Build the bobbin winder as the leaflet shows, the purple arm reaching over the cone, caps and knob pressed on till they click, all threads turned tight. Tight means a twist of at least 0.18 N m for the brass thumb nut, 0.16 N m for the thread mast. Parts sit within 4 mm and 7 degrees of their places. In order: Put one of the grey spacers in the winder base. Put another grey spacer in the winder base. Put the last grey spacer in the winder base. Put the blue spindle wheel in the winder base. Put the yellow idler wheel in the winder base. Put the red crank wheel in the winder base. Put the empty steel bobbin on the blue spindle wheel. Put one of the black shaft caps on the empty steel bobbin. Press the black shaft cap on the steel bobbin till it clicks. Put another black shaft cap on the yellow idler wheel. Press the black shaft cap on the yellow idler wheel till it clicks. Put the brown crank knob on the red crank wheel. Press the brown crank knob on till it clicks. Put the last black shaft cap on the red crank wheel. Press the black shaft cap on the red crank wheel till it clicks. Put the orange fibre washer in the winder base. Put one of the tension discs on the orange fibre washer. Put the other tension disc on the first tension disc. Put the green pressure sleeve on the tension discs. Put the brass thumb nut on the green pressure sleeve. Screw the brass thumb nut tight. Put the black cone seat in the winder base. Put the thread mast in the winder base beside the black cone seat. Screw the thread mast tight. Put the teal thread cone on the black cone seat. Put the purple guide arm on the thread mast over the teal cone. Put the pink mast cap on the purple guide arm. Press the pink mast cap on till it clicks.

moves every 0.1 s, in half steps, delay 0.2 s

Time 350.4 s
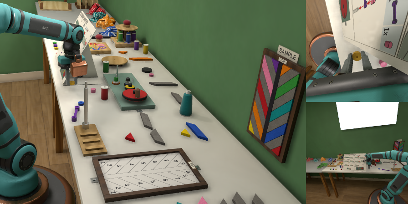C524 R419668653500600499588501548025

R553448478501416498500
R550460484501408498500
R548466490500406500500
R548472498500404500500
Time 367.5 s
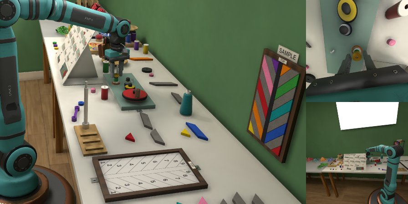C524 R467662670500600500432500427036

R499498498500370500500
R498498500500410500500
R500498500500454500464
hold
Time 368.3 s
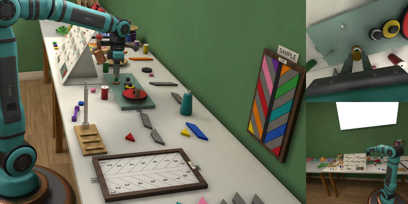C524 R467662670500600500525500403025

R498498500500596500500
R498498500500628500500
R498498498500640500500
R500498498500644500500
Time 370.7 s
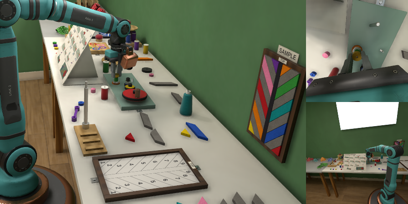C524 R467662670500600500581500559025

R498498499500644500500
R498498500500638500500
R498498500500604500500
R498498501500560500500
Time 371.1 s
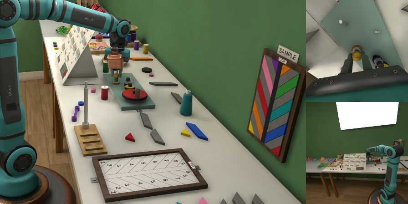C524 R467662670500600500598500482025

hold
hold
hold
hold
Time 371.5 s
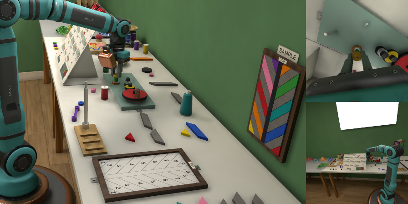C524 R467662670500600500586500449025

R497498499500498500511
hold
hold
R499498498
R499498498500480500500
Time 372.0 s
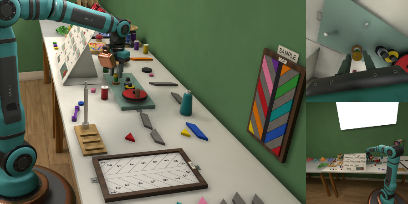C524 R467663670500600500586500449036

R499498498500438500500
R499498498500396500500
R499498498502368499500
R499498498502360499500
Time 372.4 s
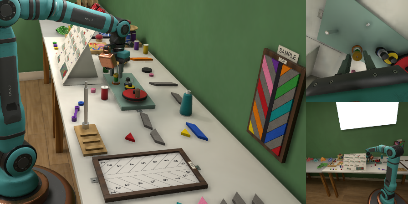C524 R467663670500600500591500457036

R500498498502356500500
R500498500500356498500
R500498500501356498500
R498498499501356498500
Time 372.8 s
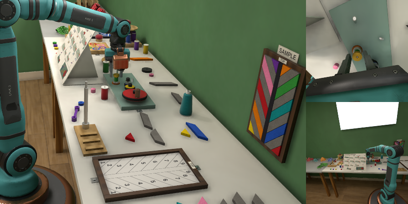C524 R467663670499600500595500531036

R498498499500356500500
R499498498500356500500
R499498498500356500500
R498498499502358500500
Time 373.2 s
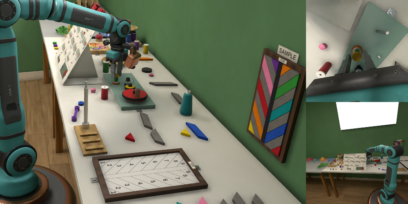C524 R467663670500600500543500590036

R498496498502358500500
R498496498502358498500
R499498497501356498500
R498498499501356498500
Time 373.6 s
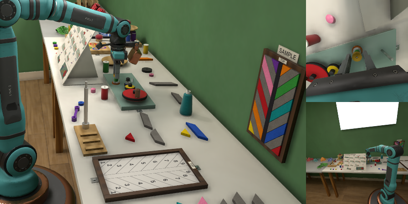C524 R467663670499600500466500594036

R499498499500356500500
R500498500500356500500
R499498498500356500500
R500498498500356500500
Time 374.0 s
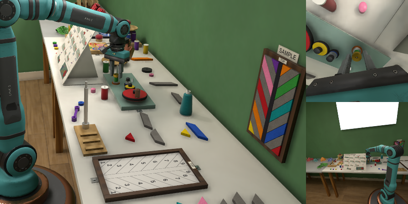C524 R467663670500600500408500540036

R498498498500356500500
R500498498500356500500
R500498500500356500500
R498498499500356500500
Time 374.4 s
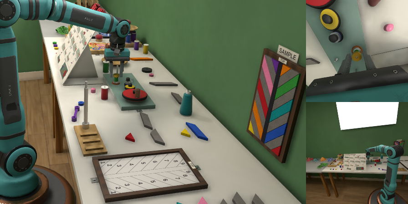C524 R467663670500600500408500461036

R499498499500358500500
R499498498500358500500
R499498498500368500500
R500498500500404500500
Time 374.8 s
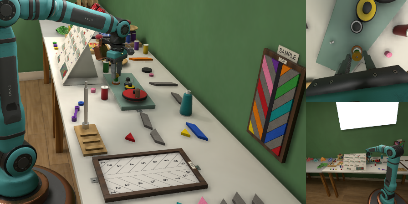C524 R467663670500600500464500407036

R498498500500448500464
hold
hold
hold
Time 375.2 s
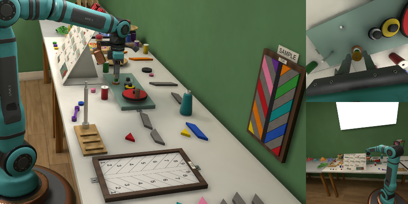C524 R467663670500600501523501403030

R499498498500510500500
R499498498500550500500
R499498498500592500500
R498498498500626500500
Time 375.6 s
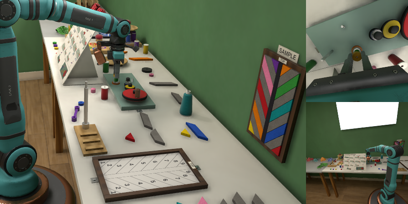C524 R467663670500600500524500403025

R498498498500638500500
R498498498500642500500
R497498499500644500500
R497498499500644500500
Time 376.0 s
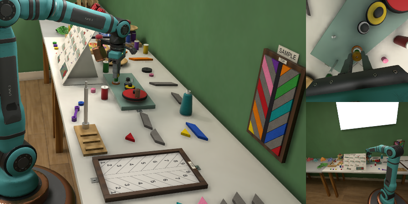C524 R467663670500600500467500406025

R499498499499644501500
R498498499499644502500
R498498499499644502500
R498498498500644500500
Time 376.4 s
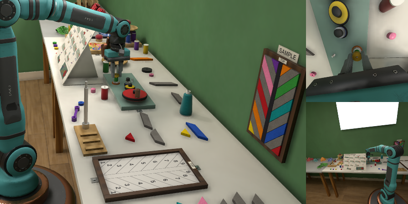C524 R467663670500600500409500459025

R498498498500644500500
R498498498500644500500
R497498499500644500500
R499498498500644500500
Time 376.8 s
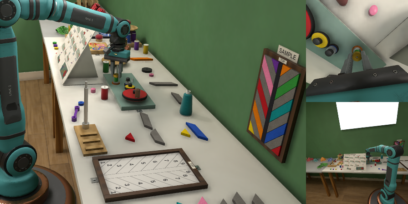C524 R467663670500600500407500537025

R499498499500644500500
R498498499500644500500
R498498499500644500500
R498498500500644500500
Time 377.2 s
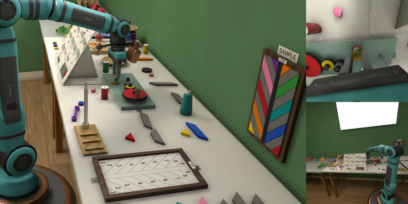C524 R467663670500600500462500593025

R498498498500644500500
R498498498500644500500
R497498499500644500500
R499498498500644500500
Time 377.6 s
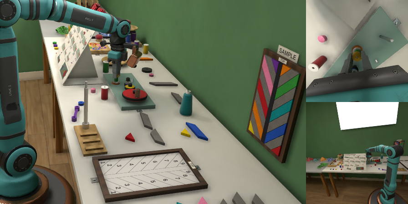C524 R467663670500600500541500591025

R499498499500642500500
R498498499500642500500
R498498499500644500500
R498498498500642500500
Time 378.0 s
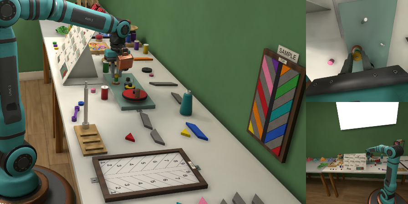C524 R467663670500600500594500534025

R498498498500608500500
R498498499500564500500
hold
hold
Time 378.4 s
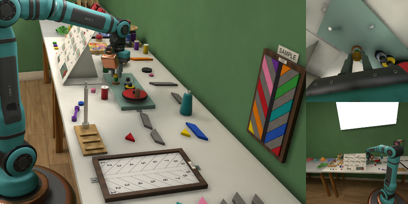C524 R467663670500600500591500459025

hold
hold
R499498498500498500511
hold
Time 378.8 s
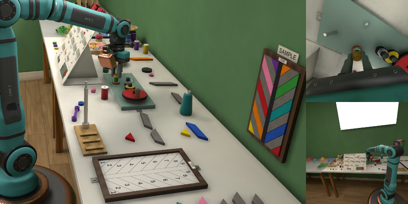C524 R467663670500600500586500448025

hold
hold
R499498498500484500500
R497498499500442500500
R497498499500400500500
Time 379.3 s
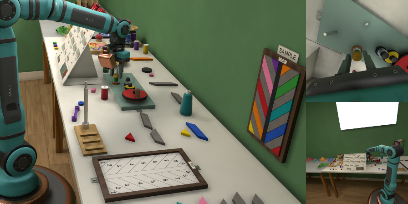C524 R467663670500600500586500449036

R498498501500370500500
R500498500500360500500
R500498498500358500500
R498498498500356500500
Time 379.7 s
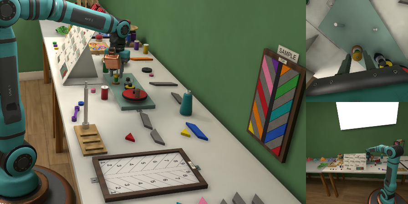C524 R467663670500600500599500489036

R499498498502356499500
R498498499503356499500
R498498499501356498500
R499496498500356500500
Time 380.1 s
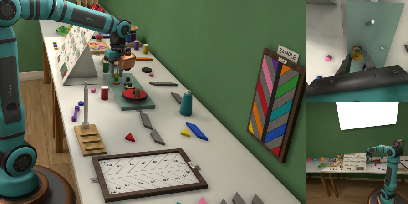C524 R467663670499600500577501564036

R499498498500356500500
R499498498500356500500
R500498498502358500500
R498498500502356498500
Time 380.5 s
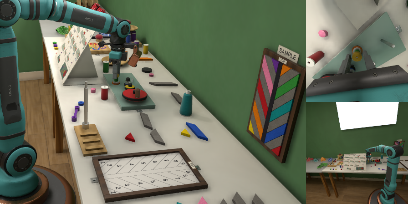C524 R467663670499600500507500600036

R498496499503356499500
R498498499501356498500
R499498499500358500500
R499498498500358500500
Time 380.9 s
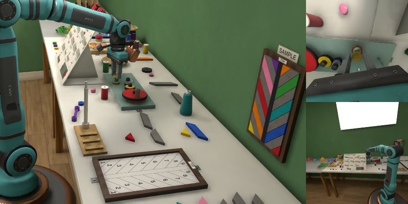C524 R467663670500600500433500574036

R499498498500356500500
R500498498500356500500
R500498498500356500500
R500498498500356500500
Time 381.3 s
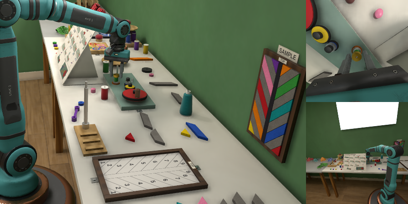C524 R467663670500600500400500503036

R498498499500356500500
R498498499500356500500
R499498499500356500500
R499498498500356500500
